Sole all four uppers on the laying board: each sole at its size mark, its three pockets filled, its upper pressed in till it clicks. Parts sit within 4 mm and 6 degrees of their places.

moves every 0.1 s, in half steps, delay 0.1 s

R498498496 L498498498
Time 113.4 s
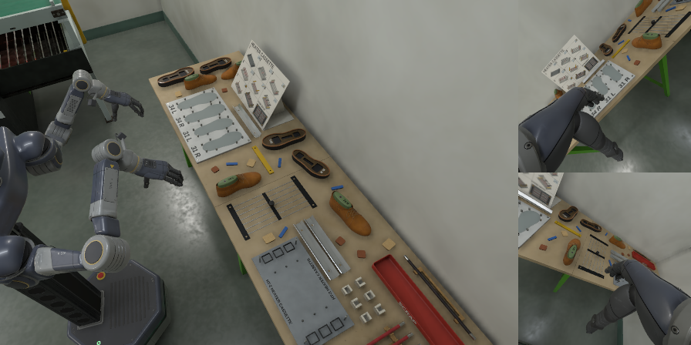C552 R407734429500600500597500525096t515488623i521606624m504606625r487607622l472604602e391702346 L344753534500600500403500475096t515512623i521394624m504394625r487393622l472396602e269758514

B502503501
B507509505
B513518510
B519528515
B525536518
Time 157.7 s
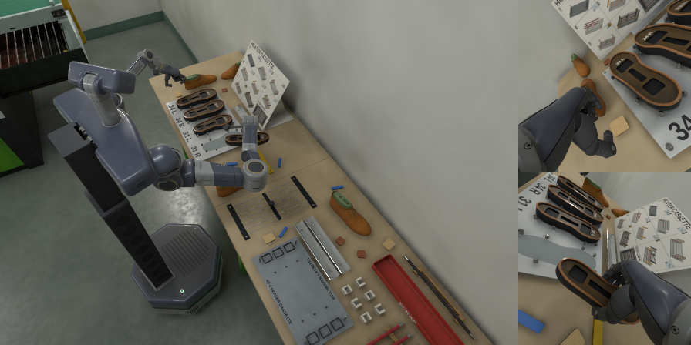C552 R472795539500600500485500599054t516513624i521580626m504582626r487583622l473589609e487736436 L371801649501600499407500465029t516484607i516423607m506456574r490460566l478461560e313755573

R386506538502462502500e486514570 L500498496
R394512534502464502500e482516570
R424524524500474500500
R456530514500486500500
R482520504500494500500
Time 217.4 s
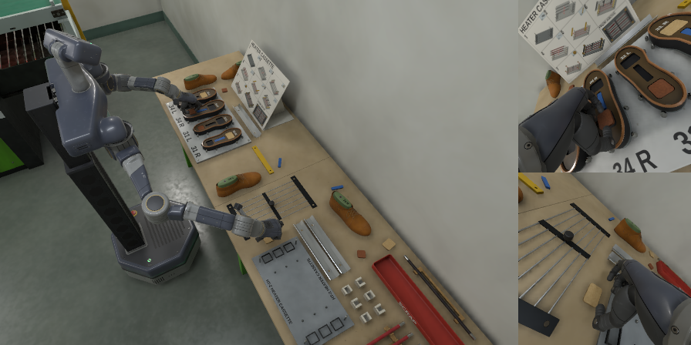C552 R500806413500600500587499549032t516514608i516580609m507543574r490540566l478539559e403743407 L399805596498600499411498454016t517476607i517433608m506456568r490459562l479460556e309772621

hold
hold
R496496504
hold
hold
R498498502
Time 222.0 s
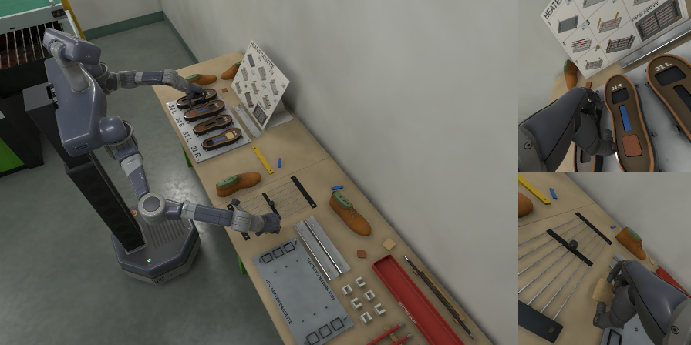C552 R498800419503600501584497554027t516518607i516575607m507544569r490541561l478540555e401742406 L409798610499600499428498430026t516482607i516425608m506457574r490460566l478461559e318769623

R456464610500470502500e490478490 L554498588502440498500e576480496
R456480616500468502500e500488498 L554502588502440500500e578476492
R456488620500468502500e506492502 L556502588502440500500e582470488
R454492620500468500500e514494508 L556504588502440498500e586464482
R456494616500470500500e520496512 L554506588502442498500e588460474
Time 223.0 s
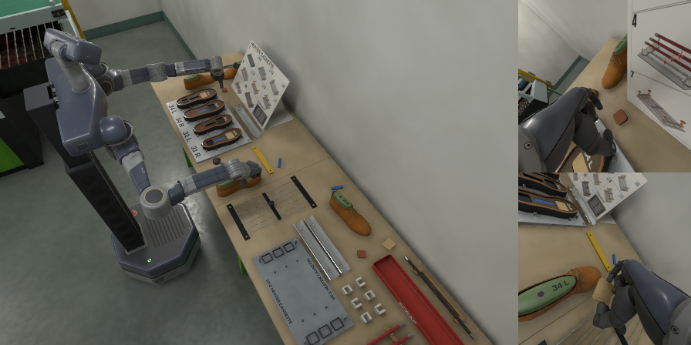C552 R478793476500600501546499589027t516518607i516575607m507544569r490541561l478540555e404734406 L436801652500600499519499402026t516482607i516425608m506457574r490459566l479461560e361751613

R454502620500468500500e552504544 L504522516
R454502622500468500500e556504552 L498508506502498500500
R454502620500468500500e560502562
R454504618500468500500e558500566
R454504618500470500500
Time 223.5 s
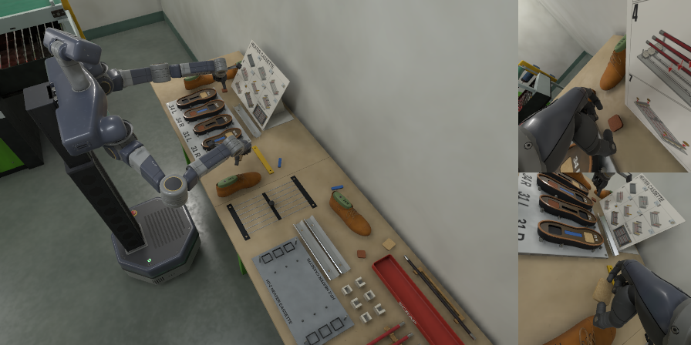C552 R466794509500600501518500598027t516518607i516575607m507544569r490541561l478540555e417734418 L438805655500600500525500403026t516482607i516425608m506457574r490459566l479461560e367749608

R456504618500470500500
R456506618500468498500e550508592
R454506618500468498500
R454506618498470500500
R454508618498470500500e530512618
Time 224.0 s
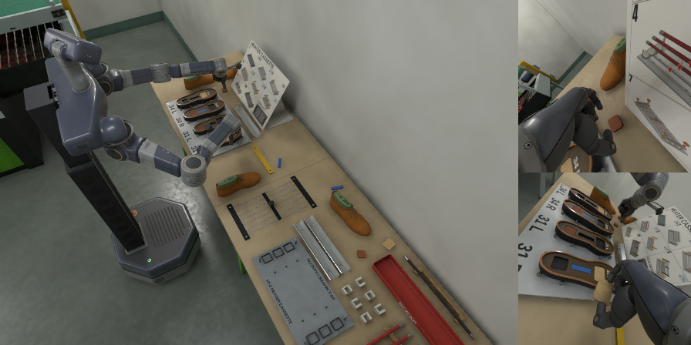C552 R454796542500600499488501599027t516518607i516575607m507544569r490541561l478540555e431736442 L438805655500600500525500403026t516482607i516425608m506457574r490459566l479461560e367749608

R454510618500470498500e520510620
R456512618502470498500e508514622
R456514616502470500500e496516626
R458518606500470500500e484516624
R466528578500478498500
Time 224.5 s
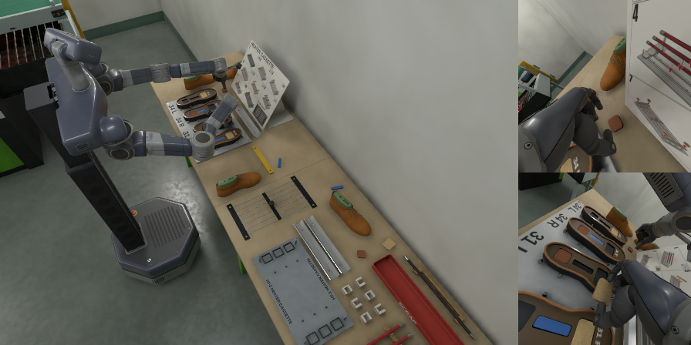C552 R442800574500600499460501592027t516518607i516575607m507544569r490541561l478540555e435739474 L438805655500600500525500403026t516482607i516425608m506457574r490459566l479461560e367749608

R478530548500488498500
R492520518
R498506502502498500500
hold
hold
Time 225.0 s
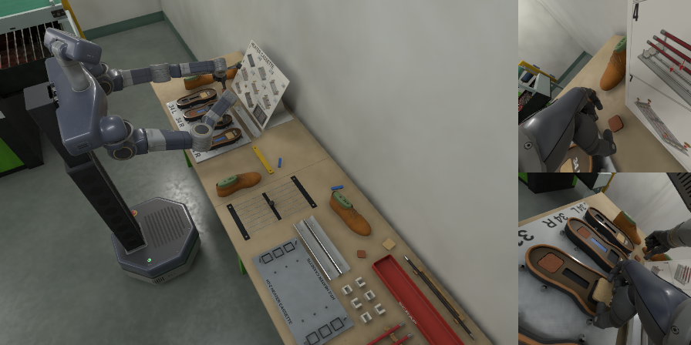C552 R439805583501600498452502588027t516518607i516575607m507544569r490541561l478540555e432743489 L438805655500600500525500403026t516482607i516425608m506457574r490459566l479461560e367749608

hold
hold
R498498496 L496498496
hold
hold
hold
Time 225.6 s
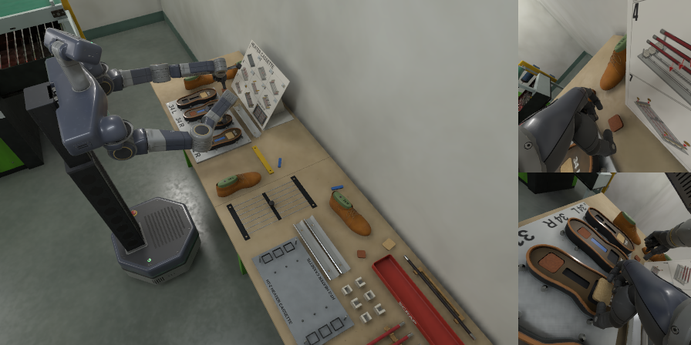C552 R439805583501600499452502588027t516518607i516575607m507544569r490541561l478540555e432743489 L437805655500600500525500403026t516482607i516425608m506457574r490459566l479461560e367749608

R498504496500502500500 L496524498502500500500
R498508494 L496548498504500500500
R498506496 L496556496504500500500
R498502498 L496544498
L496526498502500500500
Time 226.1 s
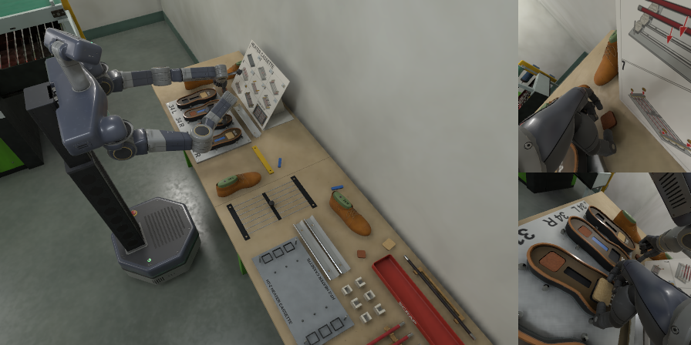C552 R439806583501600499453502588027t516518607i516575607m507544569r490541561l478540555e432743488 L437815655500600502525502403026t516482607i516425608m506457574r490459566l479461560e368752605

hold
hold
Lt501496500i500504500
Lt501495500i500505500
Li500505500
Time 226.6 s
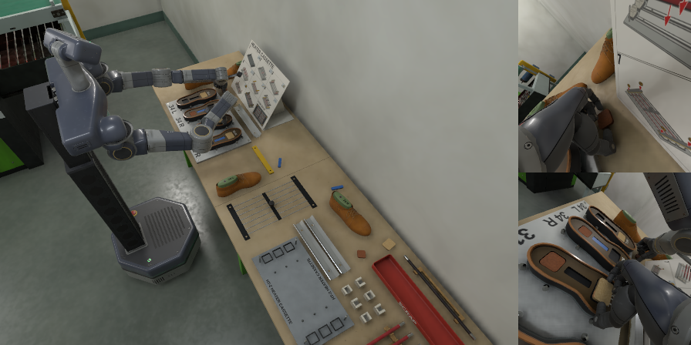C552 R439806583501600499453502588027t516518607i516575607m507544569r490541561l478540555e432743489 L437817655500600503525503403024t516480606i516427608m506457574r490459566l479461560e369753604

Li501505500
Li501505500
Li501505500
Lt500501500i500501500
Lt500499500i500501499m500500499r500500498l500500498
Lm500500497r500500497
Lt500497500i500502499l500500497
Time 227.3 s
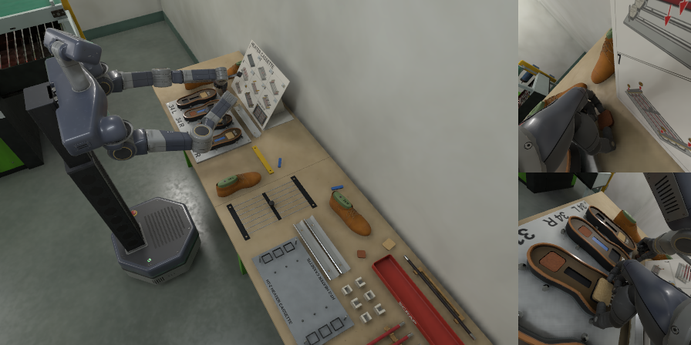C552 R439806583501600499453502588027t516518607i516575607m507544569r490541561l478540555e432743489 L437817655500600503525503403018t517478606i517433608m506457574r490459566l479461559e369753604

Lm500500497r500500497
Lm500500497l500499498
Li500503499r500499498
Rt500502499i501498500
Rt500501500i500499500
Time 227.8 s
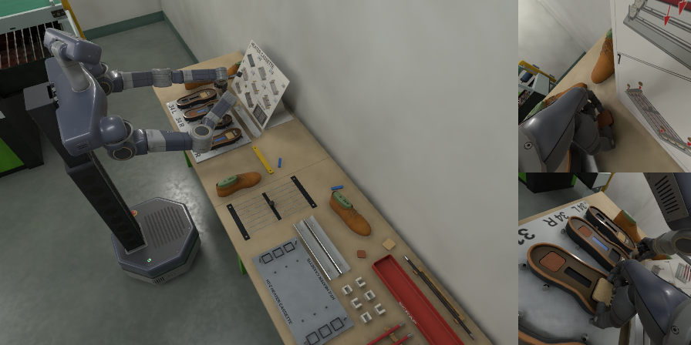C552 R439806583501600499453502588027t516518607i516575607m507544569r490541561l478540555e432743489 L437817655500600503525503403016t517476606i517433608m506456569r490459562l479460556e369753604

Rt500499500i500501500
Rt499497501i499502500
Rt499497501i499503500
hold
Rt500499500m500500502r500500502l500500502
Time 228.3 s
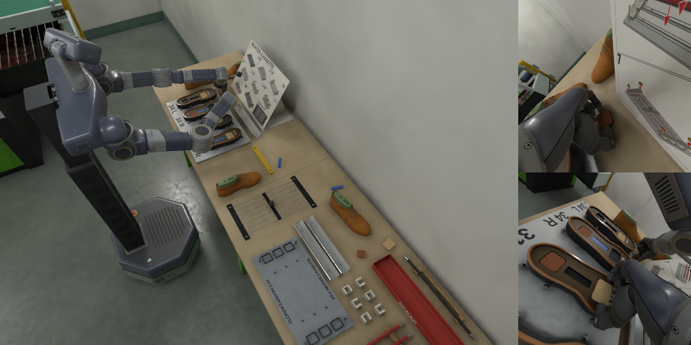C552 R439806583501600499453502588030t515516608i516578608m507544569r490541561l478540555e432743489 L437817655500600503525503403016t517476606i517433608m506457569r490459561l478460556e369753604

Rm500499504
R498496498t501503499i501496500m500499505r500499505l501499504 L496496498
R502482494500504500500t502512499i502488500 L496484498
R510468488500510500500 L496466496
R530470468500526500500t501504500i501495500e514478458 L496444492
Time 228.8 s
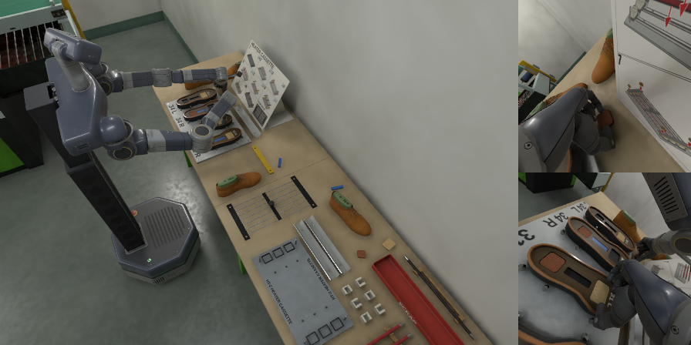C552 R439805582501600498454502589025t516519607i517574608m507543574r491540565l479539559e432743488 L437816655500600503525503403016t517476607i517433608m506457569r490459561l478460556e369753604

R552482448500544500500t500499500i500497500e516480434 L496430480
R566492434500556500500e514482424 L498430442
R572496432502560500500t500501500e510478428 L498440404498504500500
R572498430502562500500 L488460384498512500500
R570498432500560500500t500502499i500498499m500500499r500500499l500500499 L476476378498520500500
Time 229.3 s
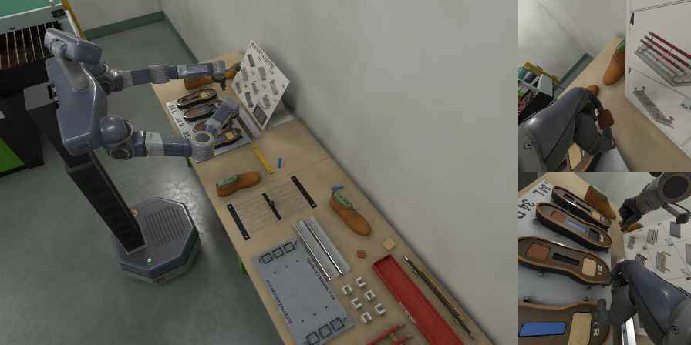C552 R454801569500600499493501600016t517524607i517566608m507543574r491540566l479539560e436737470 L437800644500600503524503403016t517476607i517433608m506457569r490459561l478460556e364752610

R566500436500558500500t500503500i500501500m499500500r499500500l500499500e500470456 L460488388498532502500e462534516
R564500440500556500500t500502500i500501500l500500501e500464466 L446496404498542502500e448534524
R564500440500556500500m500500501l500500501e498466474 L432500428496552502500e428538532
R566500438500558500500e498468480 L420502452496560502500e408538538
R570500434500560498500e498470488 L412506476496564502500e388532540
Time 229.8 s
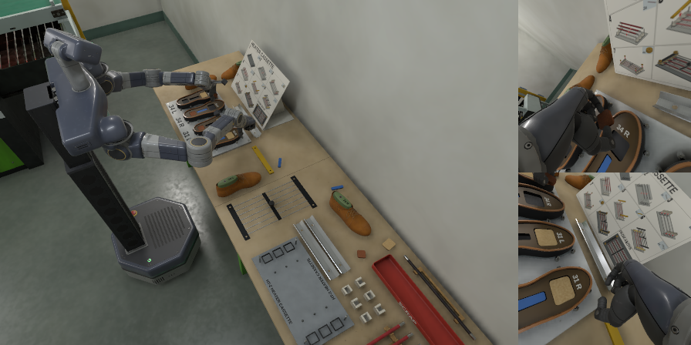C552 R473801552499600499546501589013t517527607i517567608m506543574r490540566l479539560e436728458 L426796616501600502491502400016t517476607i517433608m506457569r490459561l478460556e351762616

R570500434500562498500e498474494 L412506494496564502500e372524536
R570502434500562500500e500482500 L410506512498564502500e358518528
R572502432500562500500e500490506 L410508522498566502500e348510516
R572502432500562498500e502496512 L410512528498564502500e344502500
R572502434500562498500e504502518 L412514536500562502500e346492484
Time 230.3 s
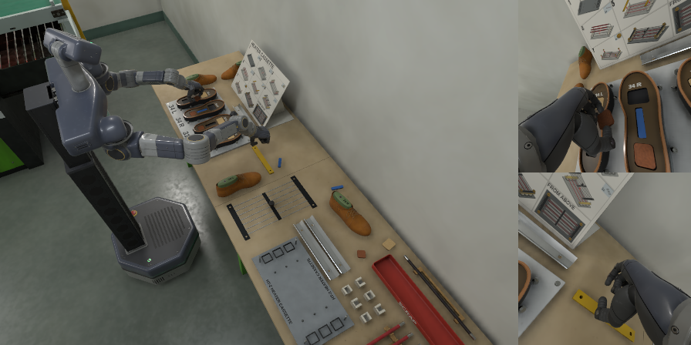C552 R493802533499600500587501549013t517527607i517567608m506543574r490540566l479539560e435721455 L402798616500600499436499424016t517476607i517433608m506457569r490459561l478460556e314768624

R570504434500562500500e504510524 L428522532500550500500e378490476
R568506436500560500500e504516530 L452530524500532500500
R556512448500548498500e504520530 L476526514500518500500
R538520462500534498500e504522528
R520516478500518500500 L496502500
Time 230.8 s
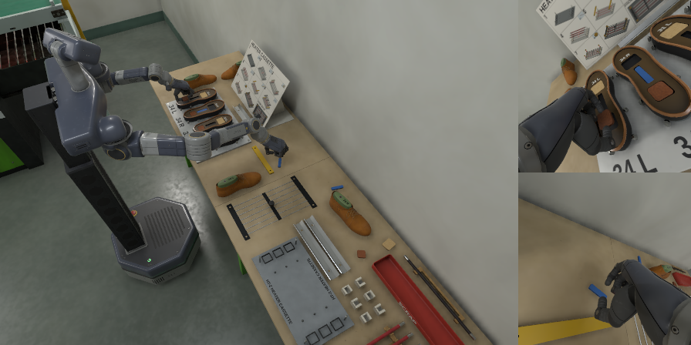C552 R511803517500600500600500496013t517527607i517567608m506543574r490540566l479539560e436724461 L387804623500600500411499454016t517476607i517433608m506457569r490459561l478460556e286767619

R506504492500506500500
R498496498
hold
hold
hold
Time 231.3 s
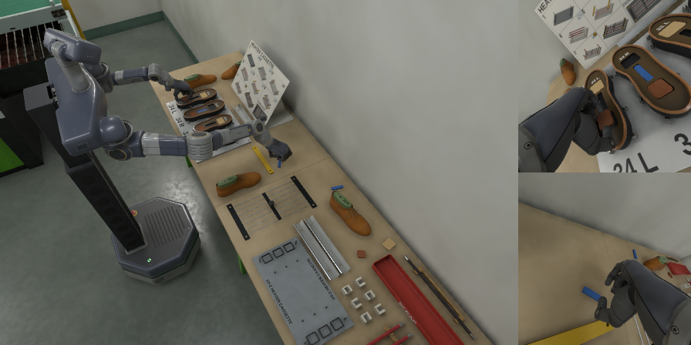C552 R514805514500600500599500488013t517527607i517567608m506543574r490540566l479539560e436726463 L386804623499600500411499455016t517476607i517433608m506457569r490459561l478460556e285767619

L500500500
L502500500
hold
hold
R500524500500500498500 L496506496500500502500
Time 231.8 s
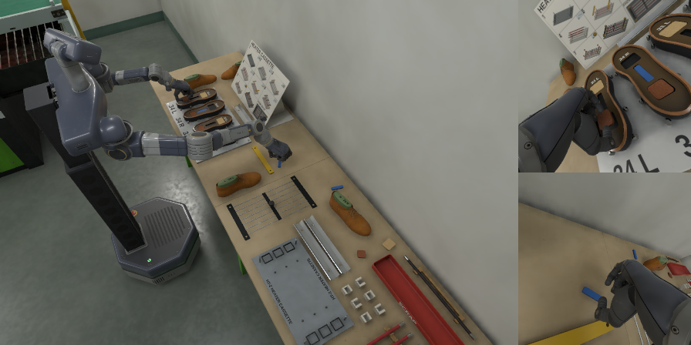C552 R514805514500600500599500488013t517527607i517567608m506543574r490540566l479539560e436726463 L387805623499600499411499455016t517476607i517433608m506457569r490459561l478460556e286767619

R500550500498500496500 L496512494
R500558502498500496500 L498510496
R500548500500500496500
R498526498
R496506498
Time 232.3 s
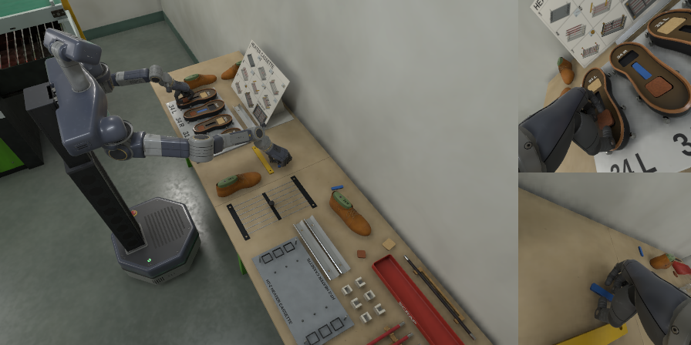C552 R515817514503600499599497488013t517527607i517567608m506543574r490540566l479539560e436733466 L386807623498600499411498455016t517476607i517433608m506457569r490459561l478460556e286768618

hold
Rt500503500i500496500
Rt500504500i500495500
hold
Ri501495500
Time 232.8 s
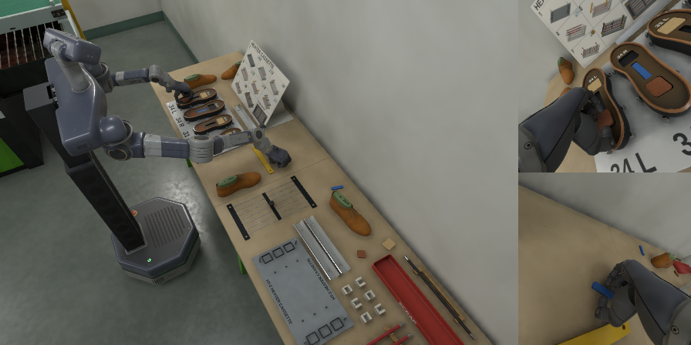C552 R514817514503600500599497488009t517530606i518564608m506543574r490540566l479539560e436733466 L386807623498600499411498455016t517476607i517433608m506457569r490459561l478460556e286768618

Rt501502500i501495500
Ri501495500
Ri500498500
Ri500499499m500500499r500500499l500500499
Rm500500497r500500497l500500497
Rt500502499i500497499
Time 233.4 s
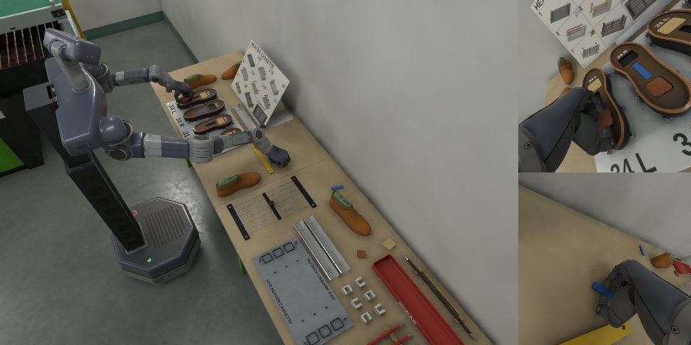C552 R514817514503600500599497488003t518533606i519559607m506543574r490540566l478539559e436733466 L386807623498600499411498455016t517476607i517433608m506457569r490459561l478460556e286768618

Rm500500497r500500497l501500497
Rm500500497r500501498l501501498
hold
hold
hold
L498500498500498500500
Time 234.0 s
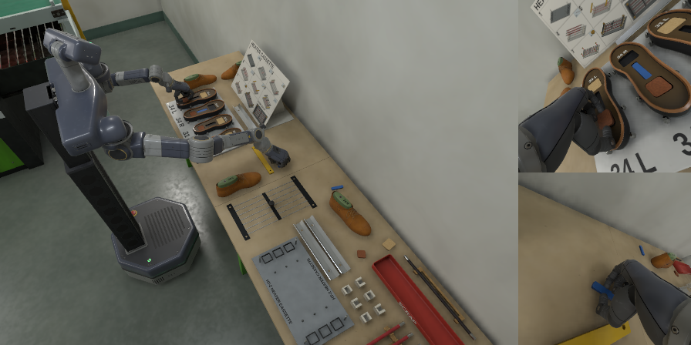C552 R514817514503600500599497488003t518533606i518559608m507543569r490541562l479540556e436733466 L386807623498600499411498455016t517476607i517433608m506457569r490459561l478460556e286768618

hold
L498498498
hold
hold
Li501502500
Lt500500499i500501500
